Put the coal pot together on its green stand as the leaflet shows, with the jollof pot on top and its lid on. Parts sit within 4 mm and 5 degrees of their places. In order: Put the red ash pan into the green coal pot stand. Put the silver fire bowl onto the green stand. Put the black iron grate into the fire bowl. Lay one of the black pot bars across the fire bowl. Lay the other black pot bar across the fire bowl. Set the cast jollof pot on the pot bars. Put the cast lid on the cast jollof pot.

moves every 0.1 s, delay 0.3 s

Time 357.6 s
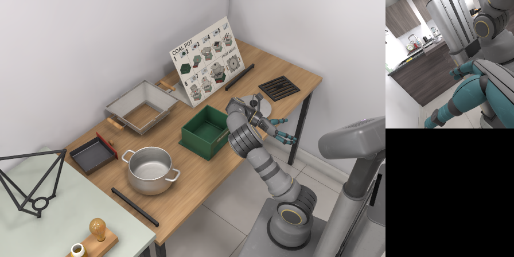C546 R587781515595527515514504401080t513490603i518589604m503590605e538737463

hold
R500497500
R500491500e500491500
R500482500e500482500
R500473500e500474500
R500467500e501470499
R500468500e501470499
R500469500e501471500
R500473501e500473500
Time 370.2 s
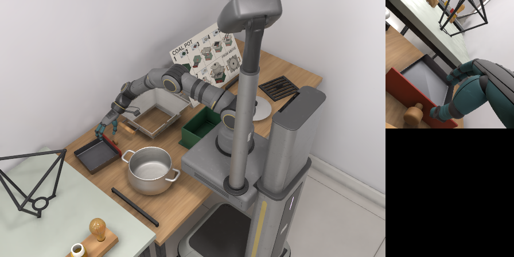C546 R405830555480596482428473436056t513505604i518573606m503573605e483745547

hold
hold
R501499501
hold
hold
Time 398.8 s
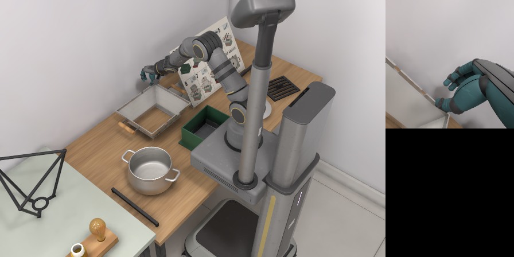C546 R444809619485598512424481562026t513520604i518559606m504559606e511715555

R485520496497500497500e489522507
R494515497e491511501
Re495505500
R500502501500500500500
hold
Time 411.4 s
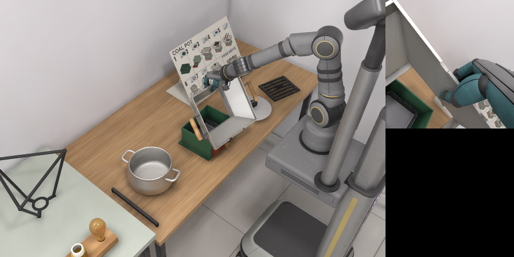C546 R516778569490599508422487562000t513534604i518547604m504545605e606694529

hold
hold
R501501499499499499500
R501502499499498499500
R501504499499496499500i499491496
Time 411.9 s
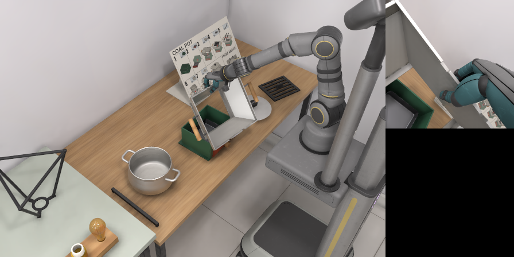C546 R516778569490599508422487562000t513534604i518547604m504545605e606694529

R501506500498495499500
R501507500498495499500
R501508500498495498500
R501508499499495498500
R501509499499495498500
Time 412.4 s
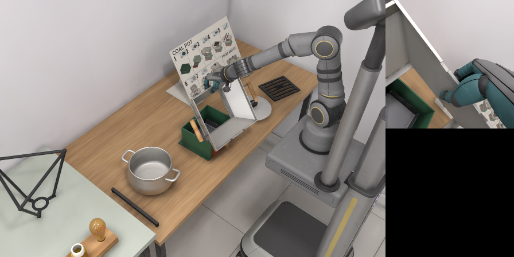C546 R516780569489599508420486559000t513534604i517547604m504545605e606694529

R501509499499496499500
R501510500499497499500
R502509501
R503509502
R504508503
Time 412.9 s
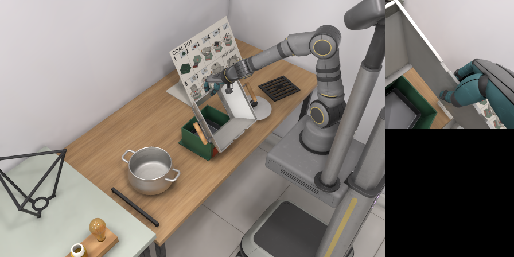C546 R516783569489599507416487553000t513534604i517547604m504545605e605694531

R504508503
hold
R502505500t500516493i500490496
hold
hold
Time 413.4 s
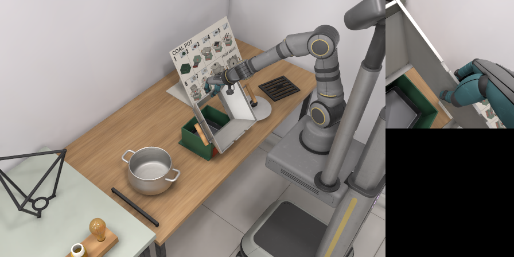C546 R517786570489599507415487551000t513534604i517547604m504545605e604695532

hold
hold
hold
R499504500498501497500e493502499
R496505501497503496500e489503501
R492506501496504494500e487506507
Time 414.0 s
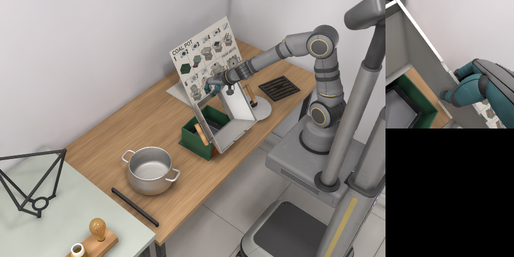C546 R517786571489599507415487551000t513534604i518547604m504545605e603695532

R489507501495505493500e488508516
R488508501494506492500e488510521
R488508502493506491500e488512523
R488508503493506491500e487513524
R489509504493505490500e487515524
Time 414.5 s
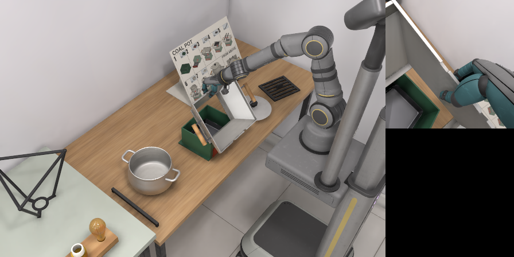C546 R514788572494600504417493556000t513535604i518547604m504545605e600696533

R489510505492503490500e486517525
R491511506492502490500t500515494i500491497e487519525
R491511506492501490500e487520525
R492512506492501490500e486521524
R492513506492501490500e485523523
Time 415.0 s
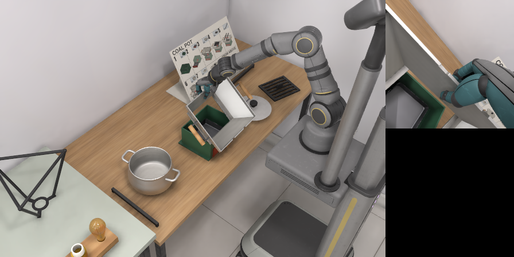C546 R509792573507600495421508561000t512535603i518547604m504546605e594702542

R491515507492501490500
R490519508492500490500
R489523509493500490500
R490526510495500493500
R490525510t502516494i499493497
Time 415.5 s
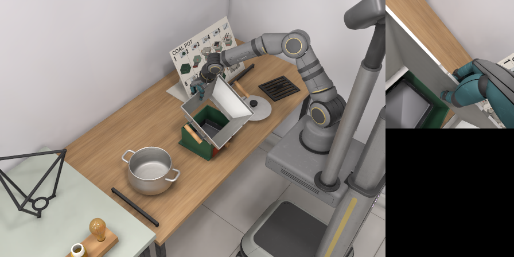C546 R505797577518597485423524560000t512535603i519547604m504547605e588711552

R492523508499501499500
R494519506501501501500
R497512503
hold
hold
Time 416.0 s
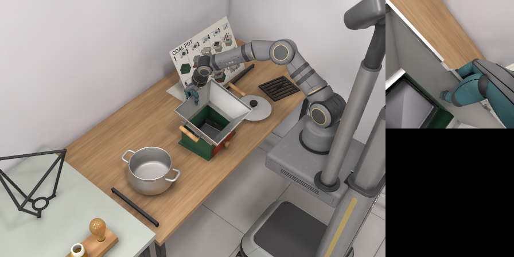C546 R500807580526595480425533558000t512534604i519546604m504545605e580723558

R502499500
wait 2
R501502500
R501506501
R500510502
R500511502
R499511502
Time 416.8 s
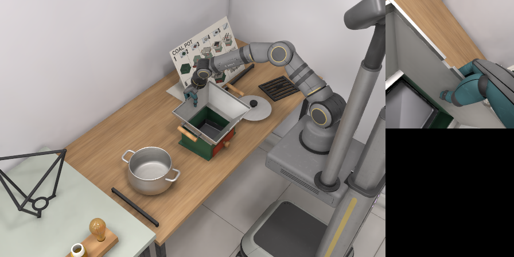C546 R499810581524595481425531559000t512535604i519546604m504546605e579725558

R499511502500500500500
R499511503
R499510503
R499506502
R500502502t503515493i498492496
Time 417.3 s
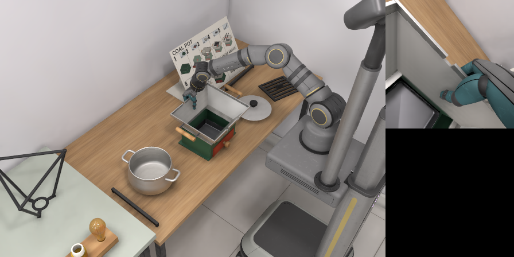C546 R498815582525595481425531558000t512535604i519547604m504546605e577729559

hold
hold
R501500501
hold
R500497501499500498500
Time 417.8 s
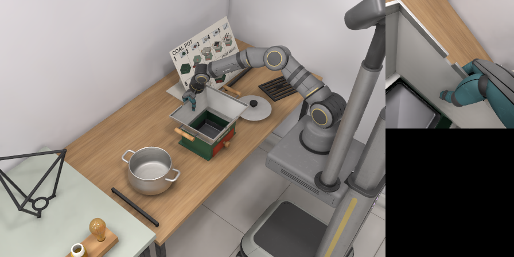C546 R497817582525595481425531558000t513534604i517546604m504545605e576731559

hold
R500497501499500499500
hold
R501496500499500499500
hold
hold
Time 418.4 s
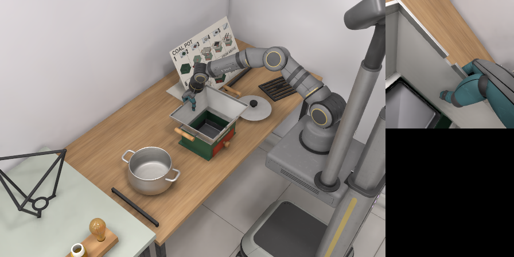C546 R497817582526594480426533558000t513535604i517546604m504545605e576732559

R500498500
hold
R501501500501500501500t501508497i500496498m500493496
Rt501500500i501500500m500499500
Rt500499500i500501500m500501500
Rt500498500i500501500m500501500
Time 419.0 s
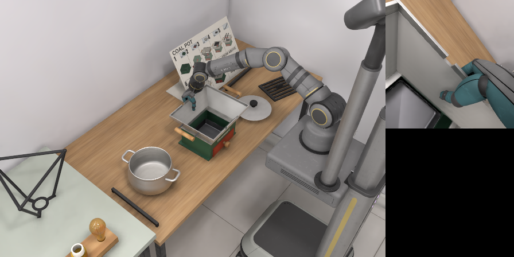C546 R497817582527594479426535557000t513535604i517546604m504545605e575733560

Rt500498500i499502500m500501499
Rt500497500i500502500m500502499
Rt500491501i500509501m500511500
Rt500489501i500510501m500511500
Ri500507501m500508500
Ri500502500m500502500
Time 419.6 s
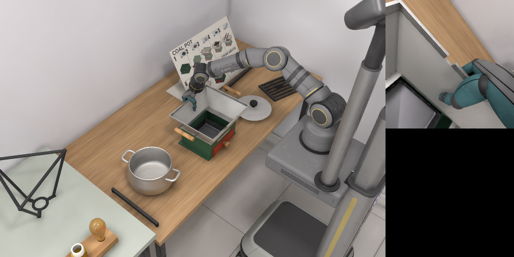C546 R498817582527594480426534558006t512531604i517550604m504549605e576732560

hold
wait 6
R497493503505501506500t500498500i501502501m500501500
R494485506508501510500
R492475507510500513500i500501500
R494467507509500512500
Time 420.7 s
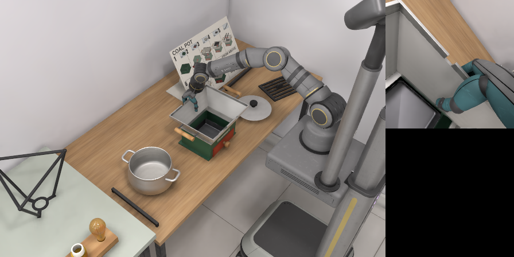C546 R498817582527594480426534558025t512521605i517558605m504558606e576732560

R504458508510500513500
R516454511511501513500
R534464519510503509500
R548480527506504504500e529468488
R557494535504505499500
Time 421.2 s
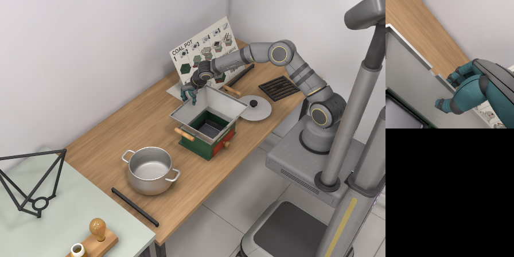C546 R495807585511599492422514561028t512519605i518559605m504559606e580722556

R560499537503506497500
R560500538502506497500
R560501537502506497500
R560502537502505497500
R560504537503505497500
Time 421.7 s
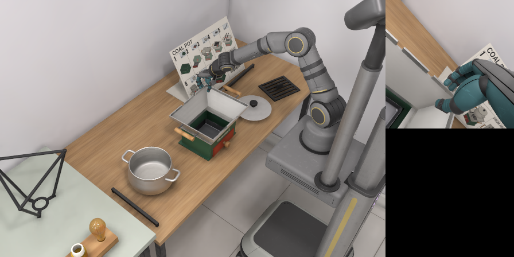C546 R513798597504600502425502566028t512519605i517559605m504559606e592708552

R559507536503505497500
R559510536503506498500
R558514536502506498500e514501507
R558518536502506497500
R557521535502506497500
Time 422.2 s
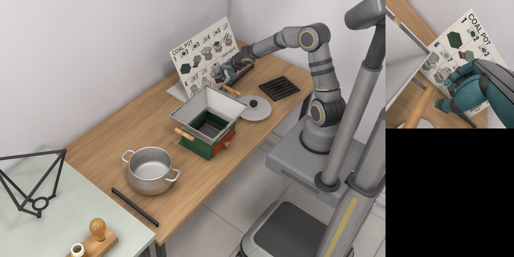C546 R539799613508600505431502572028t512519605i517559605m504559606e603705553

R556524535503505497500
R555527535503505497500
R554529534503505498500
R553531533503506498500
R553532533503506498500
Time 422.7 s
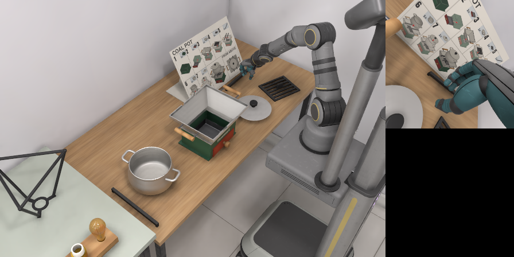C546 R563807628512599508437501578028t512519605i517559605m504559606e609707558

R552531533503506497500e498526523
R552531534503505497500
R552530533503505497500
R548529531503505498500
R540525525503504498500
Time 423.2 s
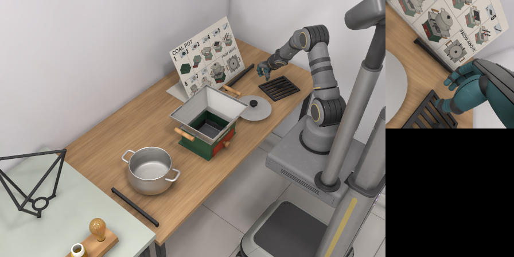C546 R586820642515598510443500582028t512519605i517559605m504559606e607715566

R531519519502503499500
R519511512501502499500
hold
hold
hold
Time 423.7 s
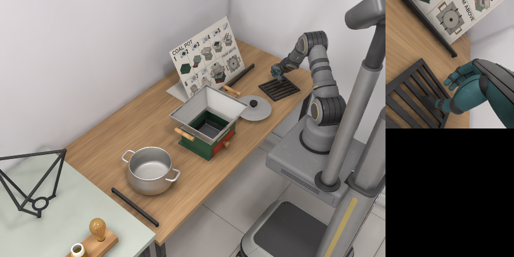C546 R605832654519597513449499586028t512519605i517559605m504559606e612727575

hold
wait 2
R499498500
R499497500
hold
R500498500
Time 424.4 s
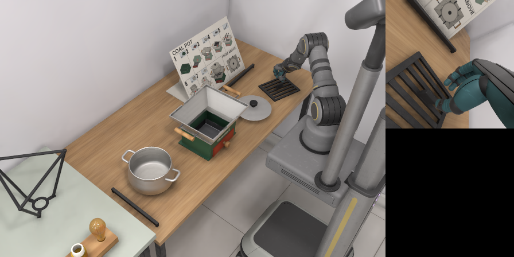C546 R607833655520597513450499586028t512519605i517559605m504559606e613729576

hold
hold
hold
R500508501e499507503
R501517501e496514506
R502525501500500499500e494519508
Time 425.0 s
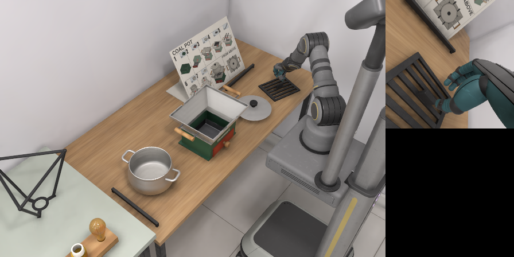C546 R607832655520597513450499586028t512519605i517559605m504559606e613728576

R503525502e493521508
R503524502500500499500
R502521501
R502513501
R501507500
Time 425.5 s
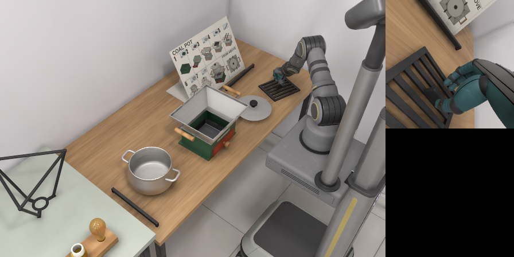C546 R608840656521597513450499586028t512519605i517559605m504559606e612733578

hold
hold
hold
Rt501504500i500497500m500496500
Rt501506500i500495500m500494500
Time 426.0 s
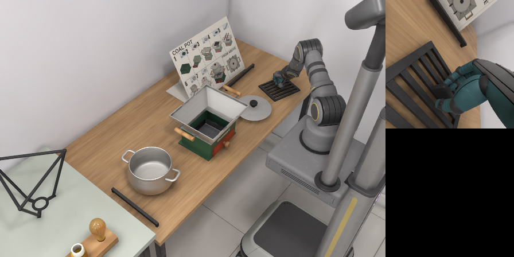C546 R608845656521597513450500586028t512519605i517559605m504559606e610738579

Rt500506500i500495500m500494500
Rt500505500i500495500m500494500
Rt500505500i500495500m500494500
Rt500505500i500495500m500494500
Rt500505500i500494500m500494500
Rt500502500i500494500m500498499
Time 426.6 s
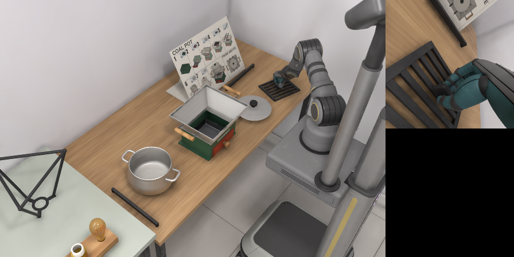C546 R608845656521597513450500586014t513526605i517553605m504552606e610738579

Rt500500499i500494500
Rt501509497i500496498m500495498
Rt502520493i499489495m500491497
Rt503529487i499483491m501488495
Rt504530485i499482490m501488494
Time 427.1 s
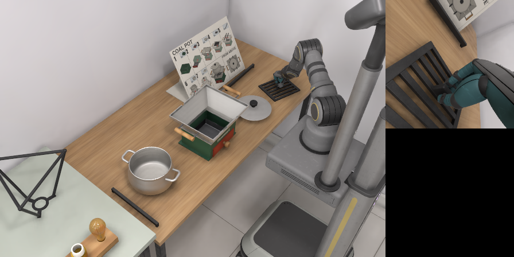C546 R608845656521597513450499586007t513528605i518547607m503548606e610738579

Ri500482491
R500499500
hold
Rt503529486
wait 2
R498489499
R496478497
R490465491500499501500
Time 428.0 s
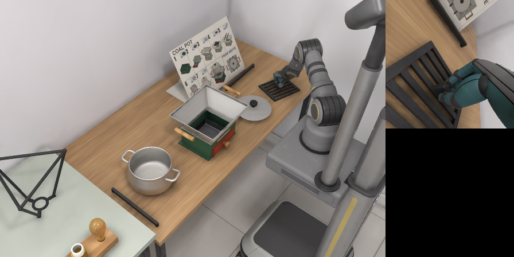C546 R608845656521597513450500586004t513530604i518547605m504547606e610738579

R483457484500498501500
R473451475500497501500
R466450469500496500500e486454470
R462450465500495500500e486455466
R461453463500495500500e490458464
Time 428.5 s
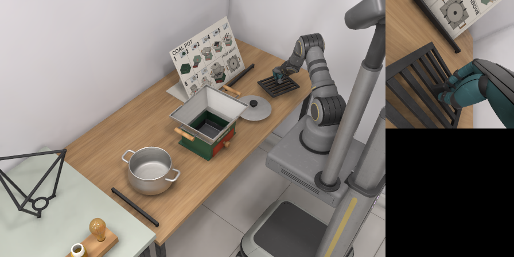C546 R605835653520597513449499586004t514531605i518547605m504547606e609730576

R462453463500495500500e495461463
R462454462500495500500e500464462
R461454463500495500500e505467461
R460454462500495500500e511470462
R460455462500495500500e514474463
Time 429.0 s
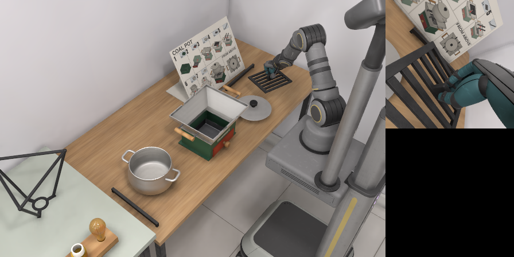C546 R590815639519597515443499582004t514531605i518547605m504547606e604712562

R459457461499495500500e515478465
R458462459499494500500e511482467
R455467458500494500500e507486469
R453473456500494500500
R451479455500494500500
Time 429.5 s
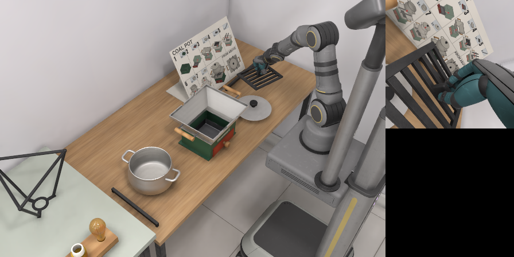C546 R573797623518597516437499578004t514531605i518547605m504547606e607699546

R450486454500495500500
R450492453500495500500
R450498454500495500500
R451503454500495500500
R451508455500495500500
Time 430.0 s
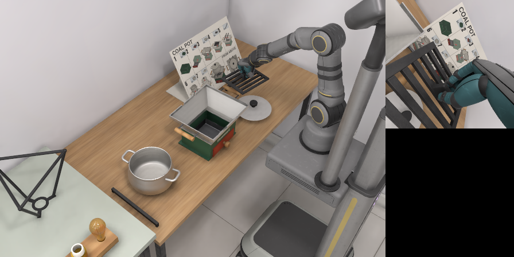C546 R553788604517597517431499572004t514531605i518547605m504547606e608694534

R451510454500495500500
R452511455500495501500
R453513455499495501500
R456522459500495501500e467514502
R462531464500495500500e463519503
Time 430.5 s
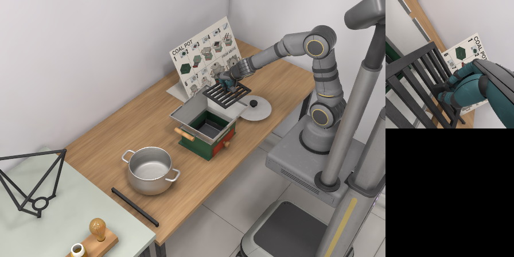C546 R532791585516597519426499567004t514531605i518547605m504547606e601696532

R473539475e463521503
R484540485t501528486
R493535494
R498527498
R500515500
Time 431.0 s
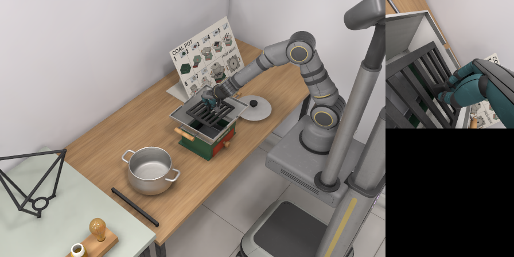C546 R516804570515597520422500563004t514531605i518547605m504547606e587702534

hold
hold
hold
R501497500
hold
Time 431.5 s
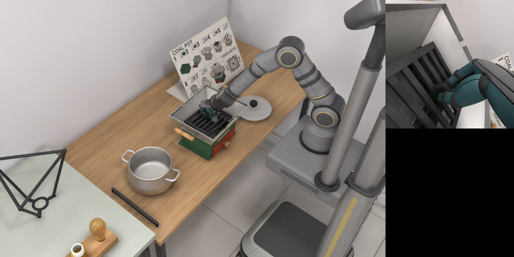C546 R514814569515597520422499563004t514531604i518547605m504547606e580707535

R502497500
hold
R502497500
hold
hold
R502501500500498500500
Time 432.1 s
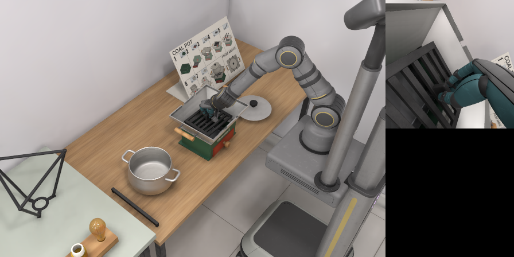C546 R515813569515597520422499562004t514531604i518547605m504547606e580707535

R503505500501496500500
R503510499501495500500
R502512499501496500500
R502512500
R501511500501499500500
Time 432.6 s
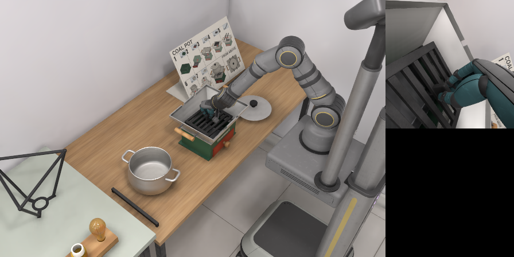C546 R515815569514597520421499561004t514531604i518547605m504547606e580708535

R501510501
R501509500
hold
R501501500
hold
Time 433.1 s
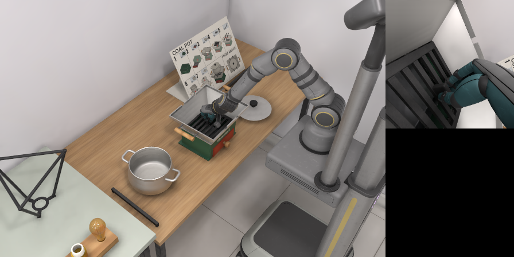C546 R515821569514597522419498558004t514531604i518547605m504547606e576711536

hold
R501500500t500522490i499486493m500491495
Rt500508497i500495498m500497498
Rt500499500i500501500m500501500
Rt500499500i500501500m500501500
Rt500498500i500501500m500502500
Rt500498500i500502500m500502500
Rt500495500i500505500m500506500
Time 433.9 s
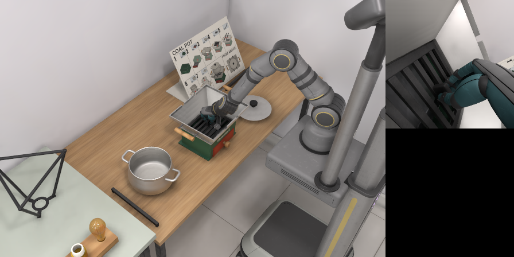C546 R516823569514597522419498558006t513530605i518549605m504548606e575712537

Rt500491500i500511500m500510499
Ri500508500
hold
hold
hold
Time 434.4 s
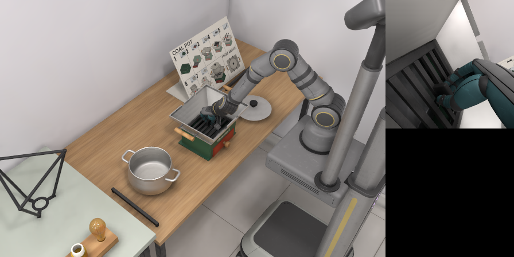C546 R516823568514597522418498558018t513524605i518555606m504555606e575712537

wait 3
R500500501
hold
hold
R500486501t500502500i500498500
R500472500t500508499i500494499m500497500
R500455500t499503500i500497500
R501446499t500505499i500496499m500498499
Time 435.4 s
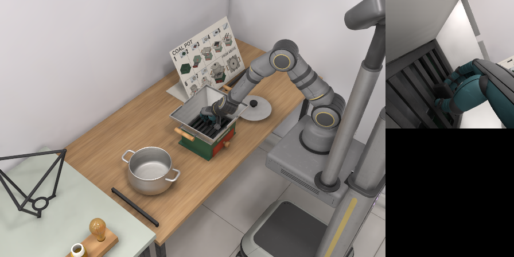C546 R516823569514597522419498558028t513519605i518560606m504560605e575712537

R501442499t501511497i500492498m500496499
R501445499500501499500t500499500i500501500m500499500
R500454499501501499500
R500465500
R500479500
